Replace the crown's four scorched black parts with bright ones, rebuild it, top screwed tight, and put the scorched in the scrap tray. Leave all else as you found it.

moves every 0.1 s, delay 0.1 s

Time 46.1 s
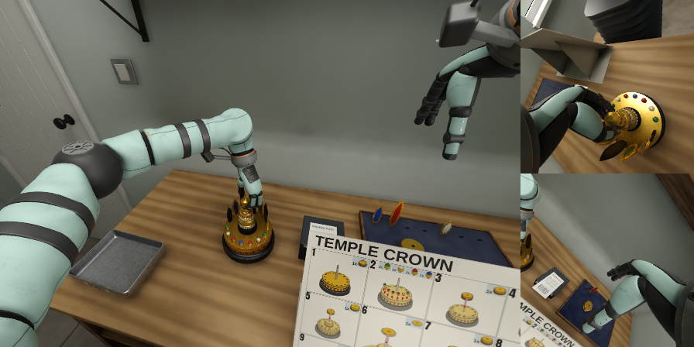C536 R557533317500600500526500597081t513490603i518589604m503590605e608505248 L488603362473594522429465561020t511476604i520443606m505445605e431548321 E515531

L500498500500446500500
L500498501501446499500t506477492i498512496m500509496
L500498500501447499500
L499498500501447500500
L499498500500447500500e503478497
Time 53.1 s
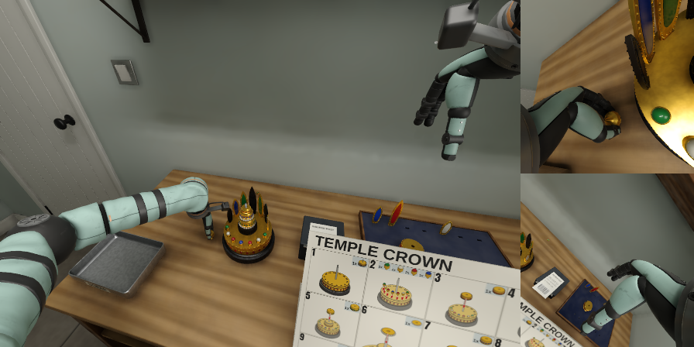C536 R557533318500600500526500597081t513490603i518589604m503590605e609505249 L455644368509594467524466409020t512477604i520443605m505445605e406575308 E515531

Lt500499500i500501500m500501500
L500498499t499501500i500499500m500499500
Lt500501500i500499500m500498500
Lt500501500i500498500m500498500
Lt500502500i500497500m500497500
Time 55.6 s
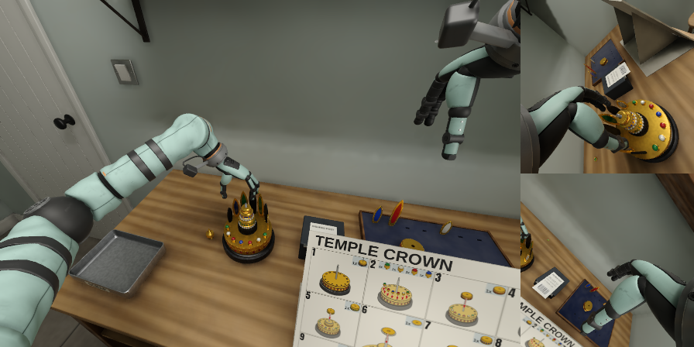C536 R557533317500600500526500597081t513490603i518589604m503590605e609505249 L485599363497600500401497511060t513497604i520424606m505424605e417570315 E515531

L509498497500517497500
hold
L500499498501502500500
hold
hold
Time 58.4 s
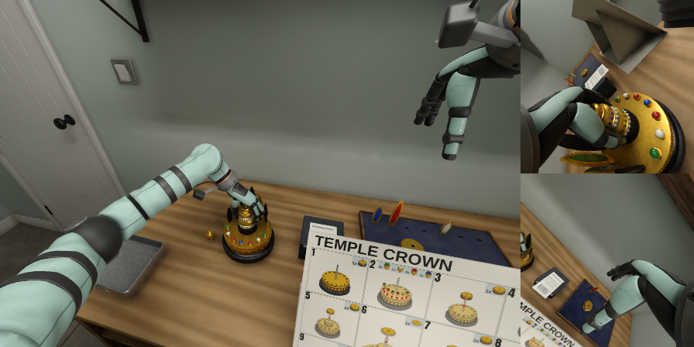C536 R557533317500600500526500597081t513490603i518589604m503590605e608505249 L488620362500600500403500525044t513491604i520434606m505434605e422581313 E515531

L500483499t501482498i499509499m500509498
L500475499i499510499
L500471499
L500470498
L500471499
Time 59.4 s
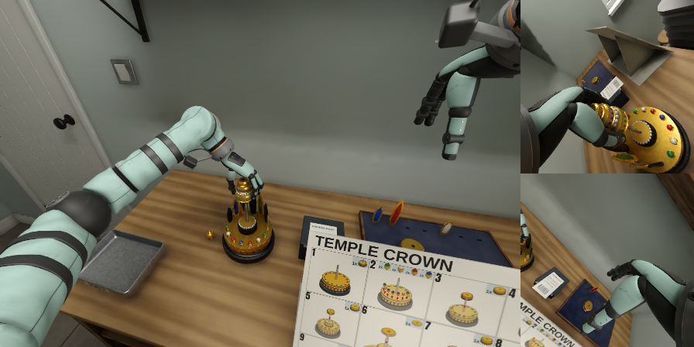C536 R557533317500600500526500597081t513490603i518589604m503590605e608505249 L487594362500600500403500525042t513490605i520435606m505435605e420568316 E515531

L479517482
L476540480
L475547480
L476547480
L477547480
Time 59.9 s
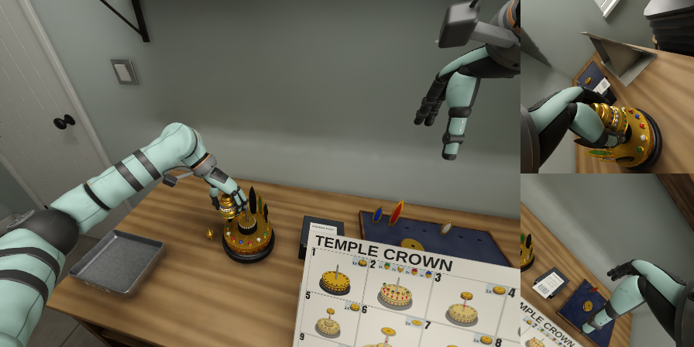C536 R557533317500600500526500597081t513490603i518589604m503590605e609505249 L476605353500600501403500525042t513490605i520435606m505435605e406574308 E515531

L478547480e485528476
L478546480500501501500
L482542483
L489536489
L495528494
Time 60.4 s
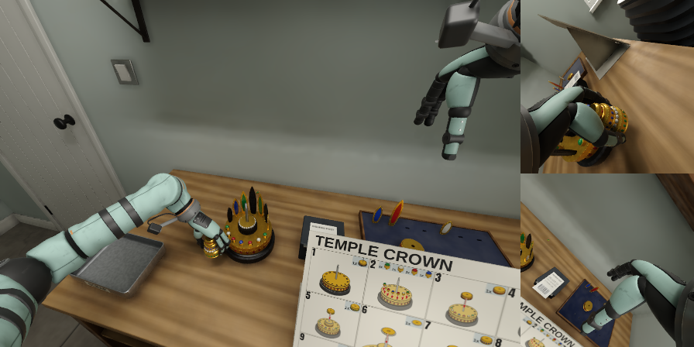C536 R557533317500600500526500597081t513490603i518589604m503590605e609505249 L464631343500600500403500526042t513490605i520435606m505435605e397588295 E515531

L499519498500500500500
L501513499
L501511499
L500508498
L500502498
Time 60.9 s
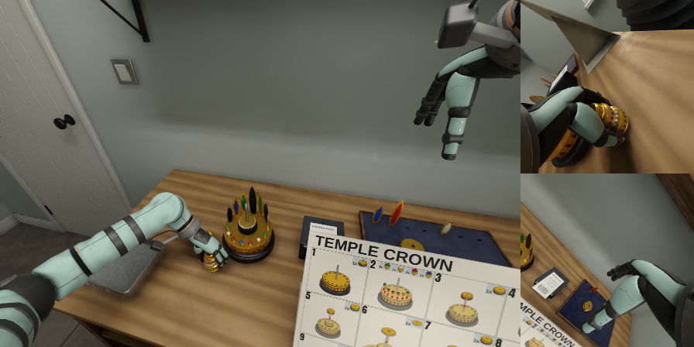C536 R557533318500600500526500597081t513490603i518589604m503590605e609505249 L462644342500600500403500526042t513490605i520435606m505435605e399594292 E515531

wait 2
Lt501487499i499507499m500507499
Lt500495500i500502500m500502500
L500498499t500501500i500499500m500499500
L500495499t500501500i500498500m500499500
L500485499t500502500i500498500m500498500
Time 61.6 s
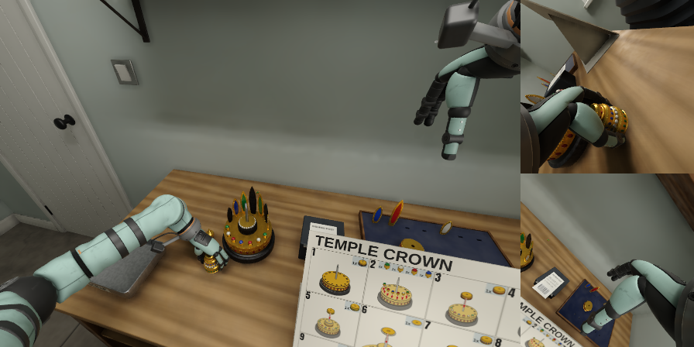C536 R557533318500600500526500597081t513490603i518589604m503590605e609505249 L462644342500600500403500526044t512491605i520434606m505434605e399594292 E515531

L500473499t500502500i500498500m500498500
L500463499t500505500i500493500m500494500
L501455499t500507500i500490500m500491500
L501449499t500505500
L501444500
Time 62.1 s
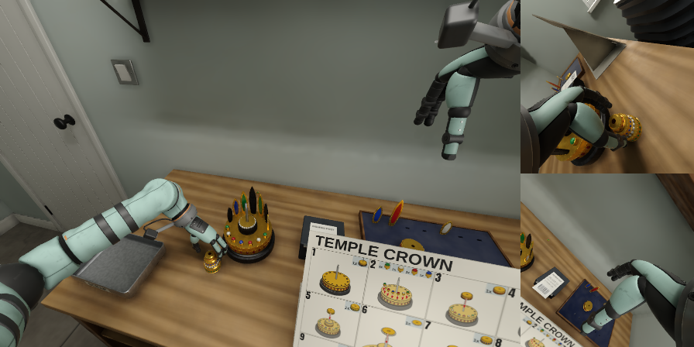C536 R557533318500600500526500597081t513490603i518589604m503590605e609505249 L462629342500600501403500526056t512496605i520427606m505428606e395586294 E515531

L503441501499499500500
L507442503499497500500
L518450511500491500500
L531461519500485499500t500499500
L541476526500481499500
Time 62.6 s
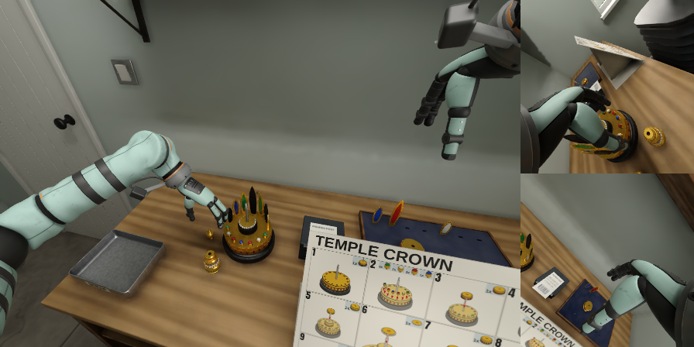C536 R557533318500600500526500597081t513490603i518589604m503590605e609505249 L466599345499600500402499519063t512499605i520423606m505424605e395570301 E515531

L547489531500478500500
L549496532500476500500
L548501530501476499500e541505520
L543512527502478499500
L536523523502482500500
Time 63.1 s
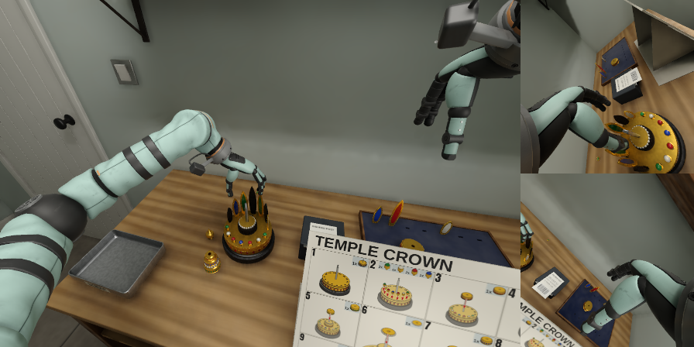C536 R557533317500600500526500597081t513490603i518589604m503590605e608505249 L491593361500600498402499478062t512498605i520423606m505424605e414568314 E515531

L522527514502489500500
L509525505
L502515500
L500505499501499499500
hold
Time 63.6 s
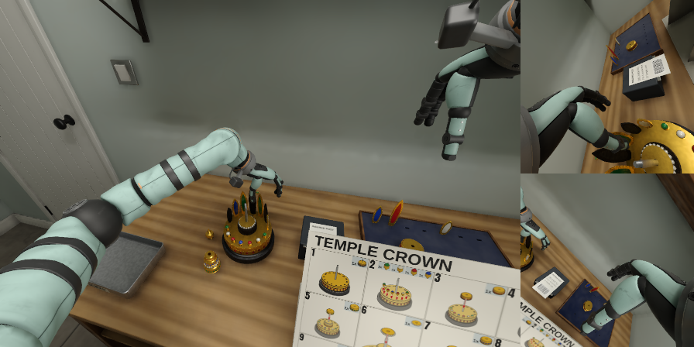C536 R557533317500600500526500597081t513490603i518589604m503590605e608505249 L502605368500600500408500461062t512498605i520423606m505424605e423574316 E515531

hold
L500501499t500499500i500501500m500503500
L500504499t500493500i500507500m500508500
L500505499t500489500i500510500m500512500
L500505498t500489500i500510500m500512500
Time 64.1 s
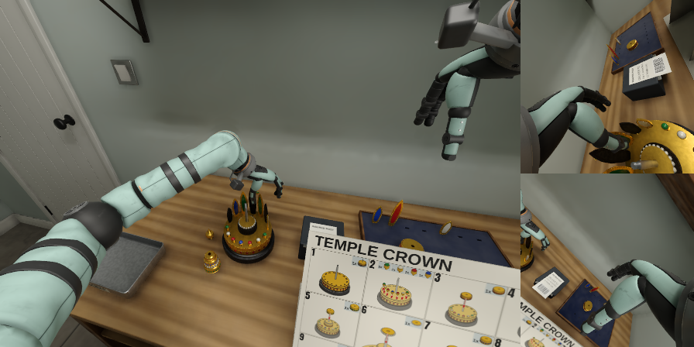C536 R557533317500600500526500597081t513490603i518589604m503590605e608505249 L502607368500600500408500461054t512495605i520427606m505429606e423575316 E515531

L500505498t500490500i500510500m500512500
L500505499t500490500i500512500m500506500
L500505499t500490500i500506500m500506500
L501505499t500497500i500506500
L500505499t500499500m500501500
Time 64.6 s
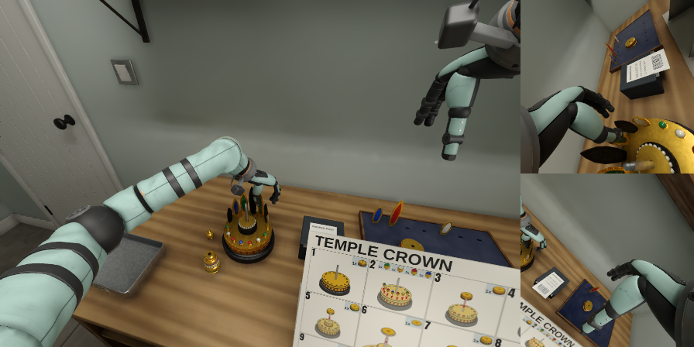C536 R557533317500600500526500597081t513490603i518589604m503590605e608505249 L502610368500600500408500461027t513481605i520441606m505441606e424577315 E515531

L500505499t500496499i499505499m500503499
L500505499t500497500i500502500m500501500
L500505499m500501500
L500505499i500499500
L500505499
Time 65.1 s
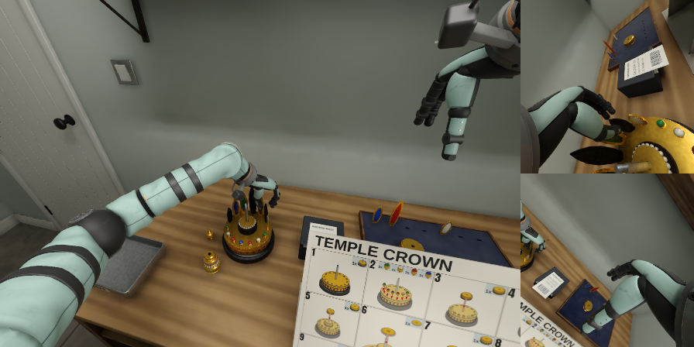C536 R557533317500600500526500597081t513490603i518589604m503590605e608505249 L502614368500600500408500461019t513477605i520445606m505444605e424579315 E515531

L500505498
L500505498
L500505499
L499505499
hold
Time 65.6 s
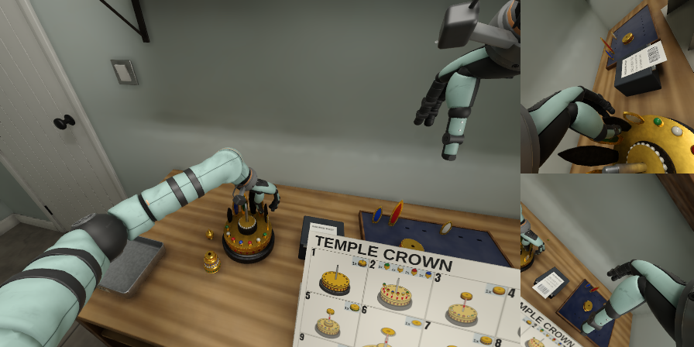C536 R557533317500600500526500597081t513490603i518589604m503590605e608505249 L502618368500600500408500461020t513477605i520444605m505444605e425581314 E515531

L500500499
hold
hold
Lt500496500i500503500m500503500
Lt500494500i500505500m500505500
Lt500494500i500505500m500505500
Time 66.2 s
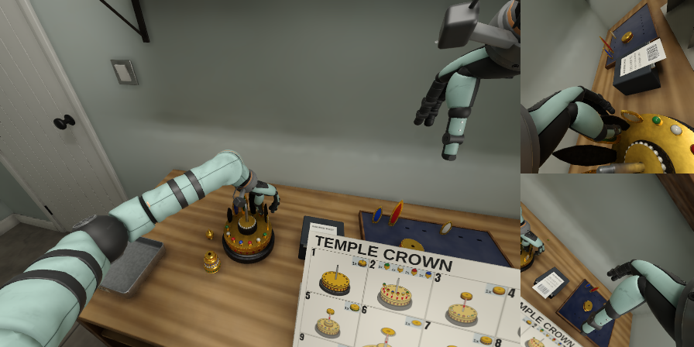C536 R557533317500600500526500597081t513490603i518589604m503590605e608505249 L502619368500600500408500461019t513476605i520445605m505445605e425581314 E515531

Lt500494500i500506500m500505500
Lt500494500i500506500m500505500
Lt500494500i500506500m500505500
Lt500494500i500506500m500506500
Lt500498499i500502499m500506499
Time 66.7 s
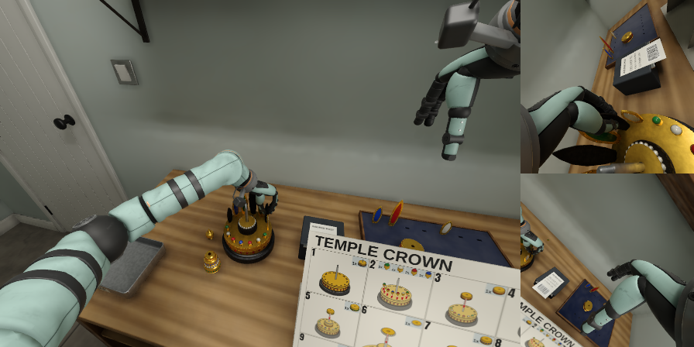C536 R557533317500600500526500597081t513490603i518589604m503590605e608505249 L502619368500600500408500461002t513468605i520453606m505453606e425581314 E515531

Lt500494497i499503498m500502498
Lt501489496i499504498m500502498
L500496499t501486495i499504498m499502498
L500485499t501488496m499504498
L500472498i498505498
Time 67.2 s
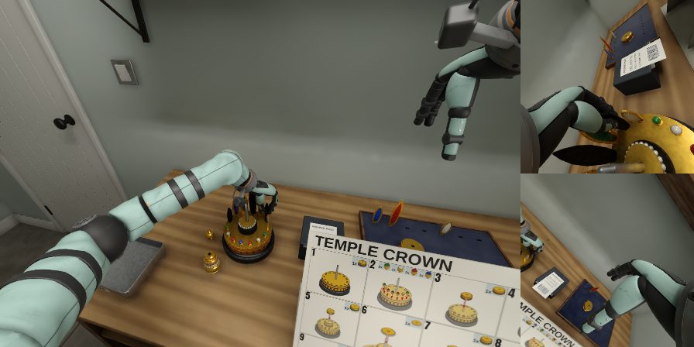C536 R557533317500600500526500597081t513490603i518589604m503590605e608505249 L502619368500600500408500461000t513466605i520454606m506453606e425581314 E515531

L500459498t501490496
L500447499
L499442499
L497442498500500501500
L487447495502498501500
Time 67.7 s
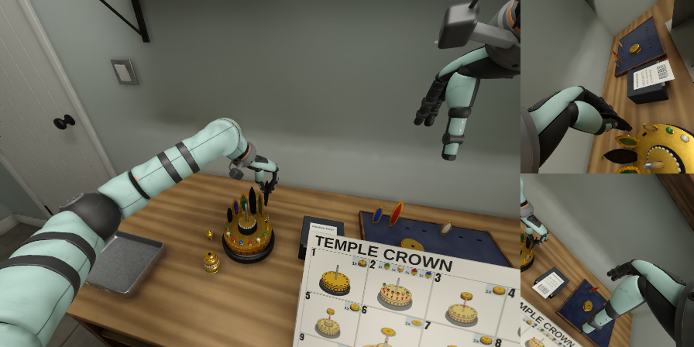C536 R557533317500600500526500597081t513490603i518589604m503590605e608505249 L502592368500600500408500461000t512466604i520454605m505454605e424565318 E515531

L475457492504495502500
L461481489506492503500
L451505486507491504500
L447518485507490505500
L448524486507490505500
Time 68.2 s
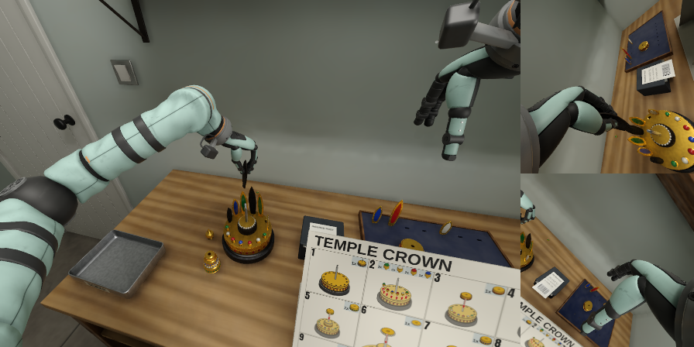C536 R557533317500600500526500597081t513490603i518589604m503590605e608505249 L486580364495599510413501451000t512466604i520454605m505454605e408559313 E515531

L450525486507490505500
L451525486506490506500
L451525486506491506500e467498465
L451525485506491506500
L451524485506490506500
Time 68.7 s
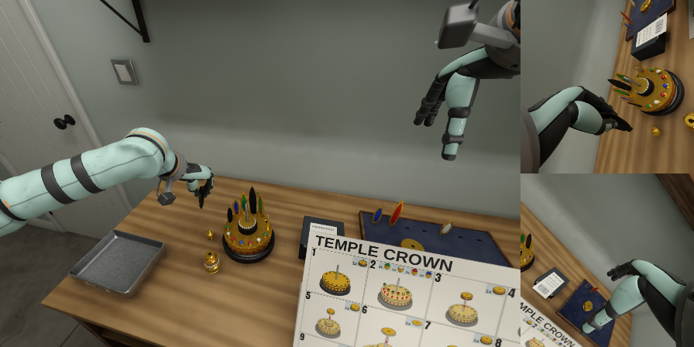C536 R557533318500600500526500597081t513490603i518589604m503590605e609505249 L457594358483596521424501435000t512466604i520454605m505454605e385559294 E515531

L451524486505490507500
L452524487505490507500
L452524487505490507500
L452524486505490507500
L452524486505490508500
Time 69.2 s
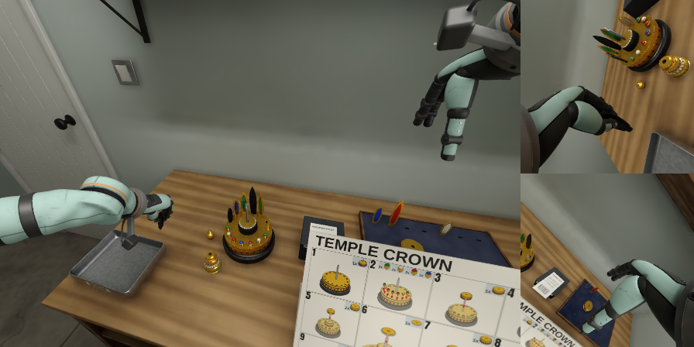C536 R557533318500600500526500597081t513490603i518589604m503590605e609505249 L429609351467591527437500422000t512466604i520454605m505453605e374549276 E515531

L454525487505491508500
L460526489504492507500
L476526493503495504500
L492526497
L499525498500499501500t501491497m500505497
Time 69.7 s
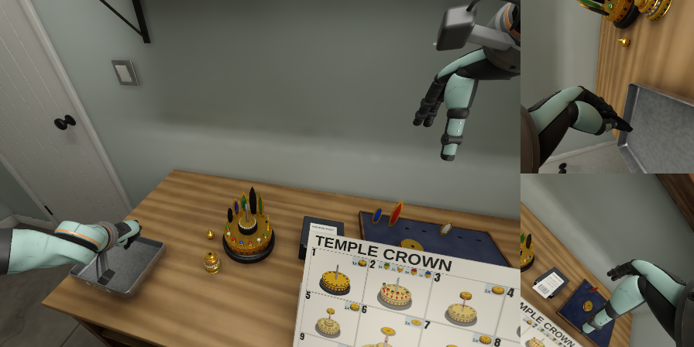C536 R557533318500600500526500597081t513490603i518589604m503590605e609505250 L407624346454584528449501414000t512466604i520454605m505453605e372546269 E515531

L501522498
L501521499
L501521499
L501520498
L500517499
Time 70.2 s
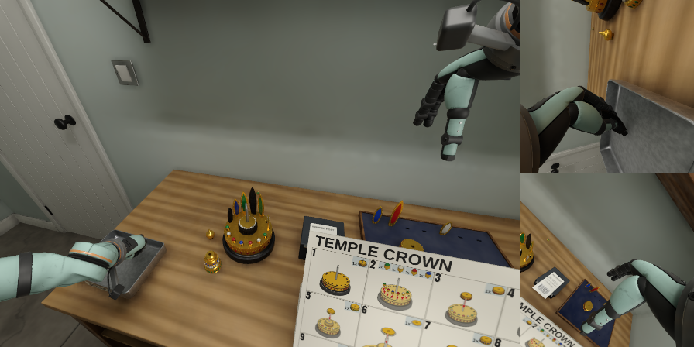C536 R557533318500600500526500597081t513490603i518589604m503590605e609505249 L407637346453584527450500413000t512466604i519454605m505454605e371561269 E515531

L500509499
L501502499
hold
hold
hold
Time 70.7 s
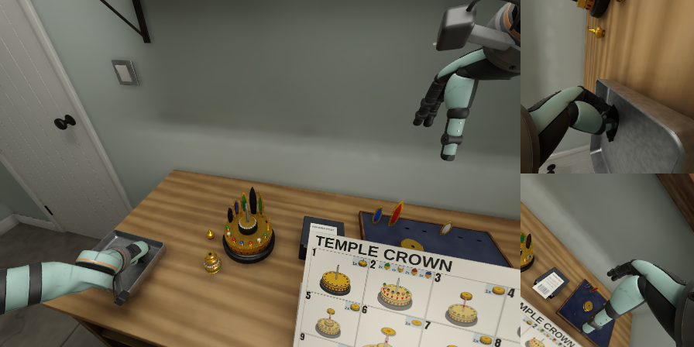C536 R557533318500600500526500597081t513490603i518589604m503590605e609505249 L407643346453584527450500413000t512466604i519454605m505455604e372567268 E515531

hold
L500497499t501496499i500503499m500502500
Lt500501500i500499500m500499500
L501497499
L501495499t500502500i500498500m500498500
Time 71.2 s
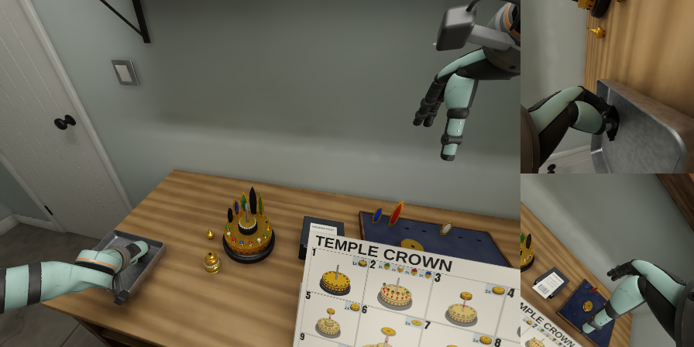C536 R557533318500600500526500597081t513490603i518589604m503590605e609505249 L407642346453584527450500413000t512466604i520454605m505455605e372566268 E515531

L500484499t500502500i500498500m500498500
L500471499t500502500i500497500m500497500
L501461499t500509500i500492500m500491500
L505455500500500499500t500509500i500492500
L522459507498498496500
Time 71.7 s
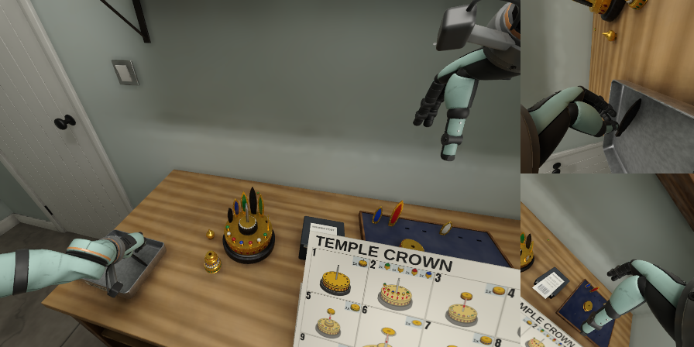C536 R557533318500600500526500597081t513490603i518589604m503590605e609505249 L407629346453584527450500413012t512472605i520448605m505448604e371550269 E515531

L541467515496496493500
L550474519495496492500t501502500m500499501
L552477520495496491500
L553477520496495490500
L554477519496495491500
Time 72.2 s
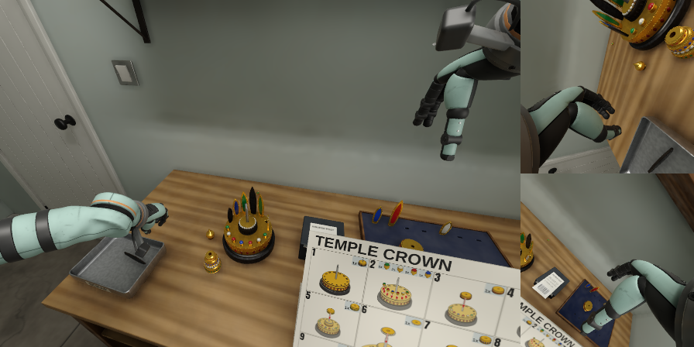C536 R557533318500600500526500597081t513490603i518589604m503590605e609505249 L428615354462591518456500410022t513478605i520444605m505443605e376561280 E515531

L553477519496496491500
L553477519497496490500
L553478519497495490500
L552478519497495490500
L552478519497496490500
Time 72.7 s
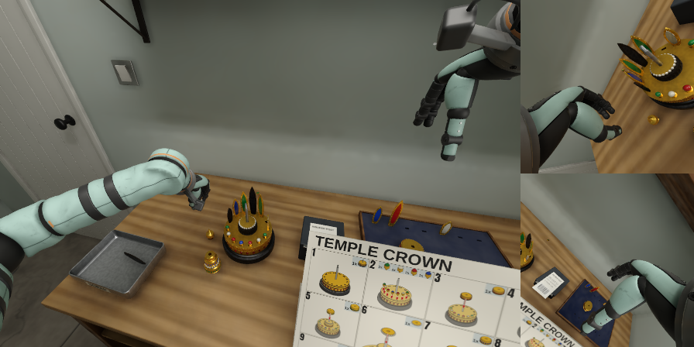C536 R557533318500600500526500597081t513490603i518589604m503590605e609505249 L458603365478597508464499407022t513478605i520444605m505443606e395571302 E515531

L552478519498495490500
L551479519498495490500
L548483517498496490500
L534498512499497493500
L518511506501498496500
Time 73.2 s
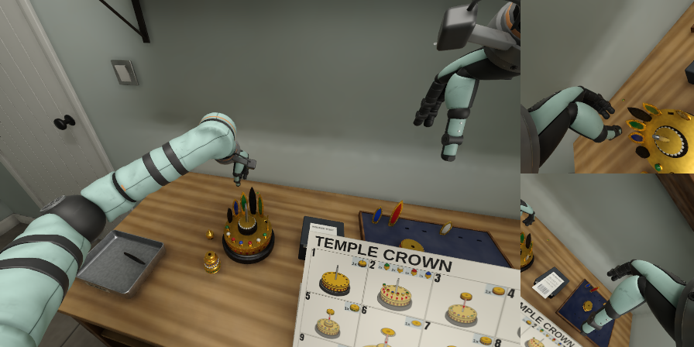C536 R557533318500600500526500597081t513490603i518589604m503590605e608505249 L487593375496600500472499404022t513478605i520444605m505443606e420570316 E515531

L506510502
hold
L498500499500500499500
hold
L500501499t500499500i500501500m500501500
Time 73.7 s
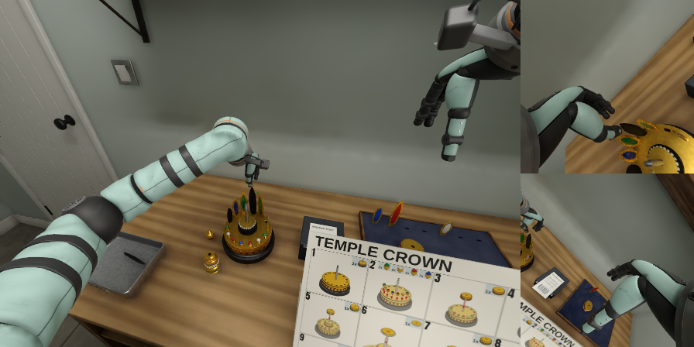C536 R557533317500600500526500597081t513490603i518589604m503590605e609505249 L492597377500600500474500403022t513478605i520444605m505443606e424572317 E515531

L500509500
L499518500
L499525500
L500529500
L500526499
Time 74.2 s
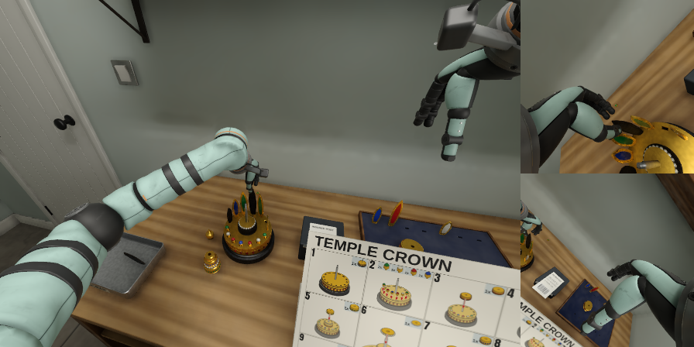C536 R557533318500600500526500597081t513490603i518589604m503590605e608505249 L492604377500600500474500403020t513477605i520444605m505444606e424576315 E515531

L499521498
L500511499
L500502499
hold
hold
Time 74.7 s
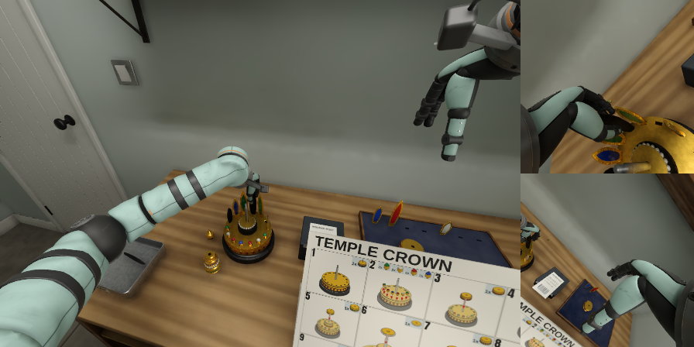C536 R557533317500600500526500597081t513490603i518589604m503590605e608505249 L492614377500600500474500403020t513477605i520445605m505444606e424581314 E515531

Lt500497500i500503500m500503500
Lt500495500i500505500m500506500
Lt500495500i500505500
Lt500495500i500505500m500506500
Lt500495500i500505500m500506500
Lt500495500i500506500m500506500
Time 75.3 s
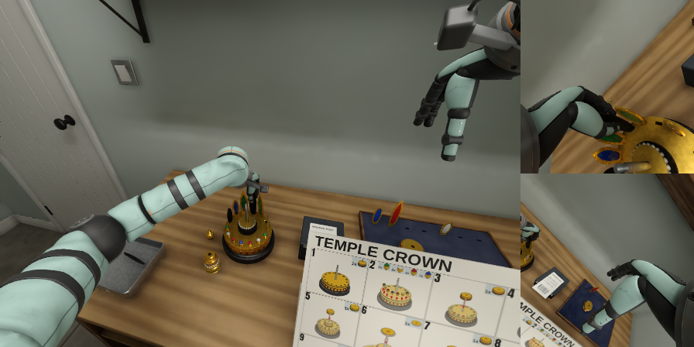C536 R557533318500600500526500597081t513490603i518589604m503590605e608505249 L492614378500600500474500403007t513471605i520451606m505452606e424581314 E515531

Lt500495500i500506500m500506500
Lt499495500i500506500
Lt500496499i500502499m500502499
Lt500492497i499503498m500503497
R500500500500501500500 L500497499t501489495i499503497m499504496
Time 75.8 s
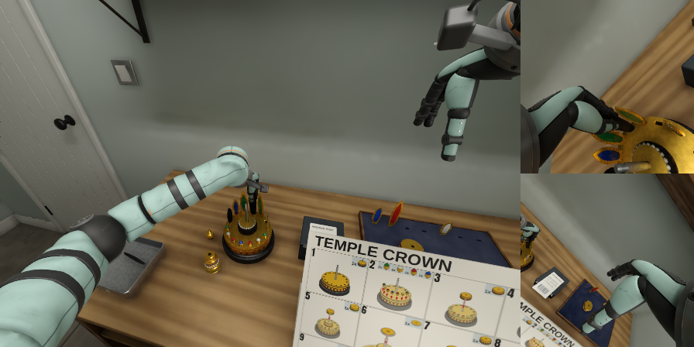C536 R557533318500600500526500597081t513490603i518589604m503590605e608505249 L492614378500600500474500403001t513469605i520456606m506456606e424581314 E515531

R500510506501507502500 L500486499i499501498m499504497
R500522513502515504500 L500472499t502486496i499505498m499507498
R501534520502524505500 L500458499t501488497
R502543526503531506500 L500446499
R501549529505534507500 L499441499
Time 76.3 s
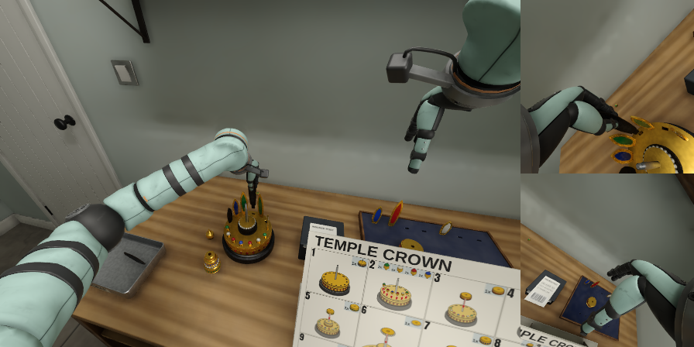C536 R557548327493600504558501582081t513490603i518589604m503590605e605509258 L492597378500600500474500403000t513468605i520455606m505456606e424573317 E515531

R501550529507534506500 L500440499
R501550529508534505500 L500440499
R501549528508535504500 L498441498
R501550528508535503500 L489445494500500502500
R500550529509534502500 L478455490501501504500
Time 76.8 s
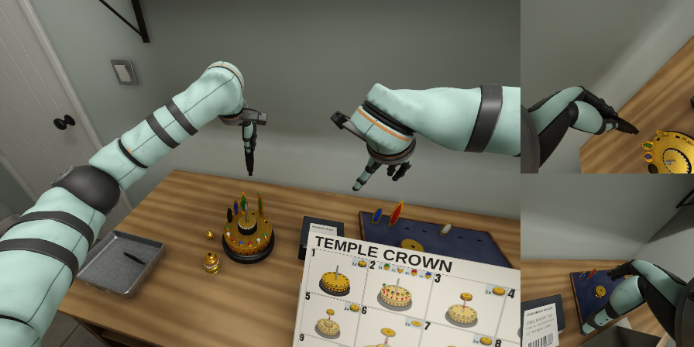C536 R558573342491597521594501535081t513490603i518589604m503590605e596519273 L491568377500600500474500404000t513468605i520456606m505456606e427558320 E515531

R499549528509533500500 L466482486502503506500
R498546527509532499500e453532527 L456509483502504507500
R498536522508526499500 L452524482502504508500
R499523514506518499500 L452530482502504508500
R501512506503509499500 L455532482502503508500
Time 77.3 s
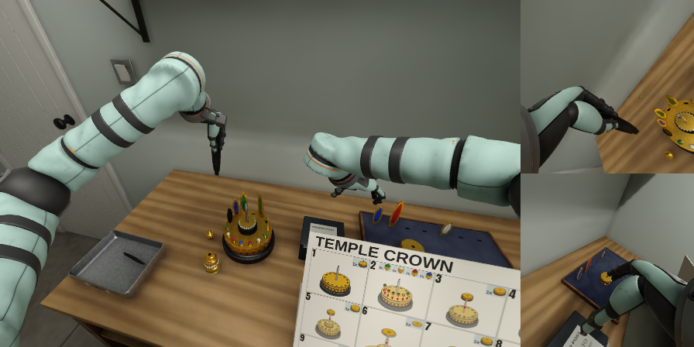C536 R558599358508593535597500477081t513490603i518589604m503590605e573538289 L467569368487599506467501405000t513468605i520456606m505456606e406556311 E515531

L456532481502503508500
R502499498 L456531481502504508500
L456531482502504508500e465510465
L455532482502503508500e468507463
L455532482502503508500
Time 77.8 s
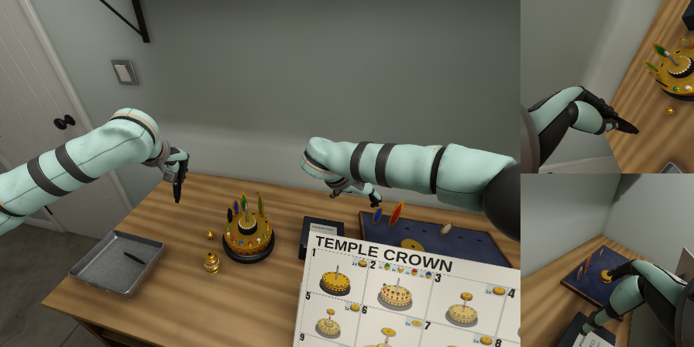C536 R558600359509593536597500475081t513490603i518589604m503590605e571539290 L444585361475596512462501408000t513468605i520456606m505456606e388560296 E515531

L455531483502503508500
L456531482503503507500t502488496i498507497
L456530482503504507500
Re498502501 L455531481503504508500e485484463
Re498502501 L455531481503503508500e488495465
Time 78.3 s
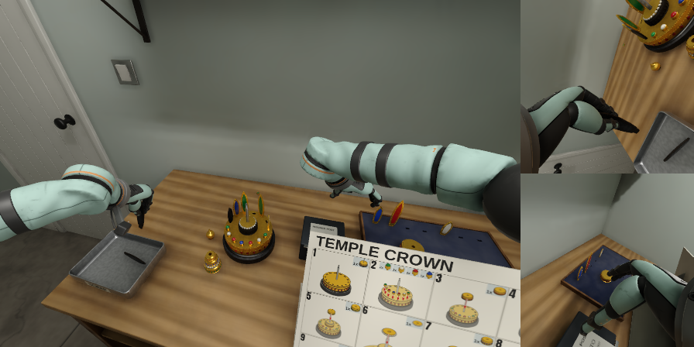C536 R559600359509593536597500475081t513490603i518589604m503590605e571539290 L418603352463591520455501411000t513468605i520456606m505456606e373554273 E515531

L456532482502503507500
L457533482503503507500
L460533483503502507500
L476530489
L492528495
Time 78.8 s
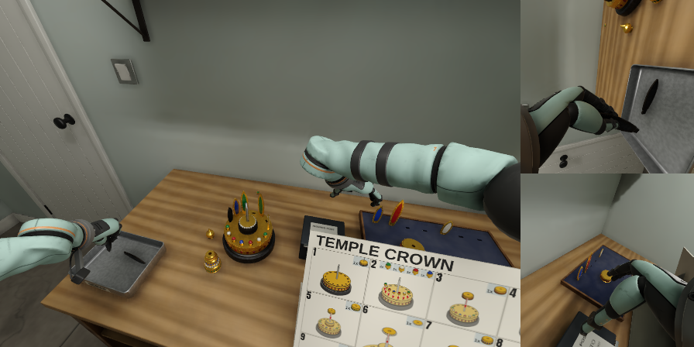C536 R559599359510593536597500475081t513490603i518589604m503590605e572539290 L395623344453584527450500413000t513468605i520456606m505456606e368561253 E515531

L500525498500500501500
L501522499
L501522498
L501522498
L500520499
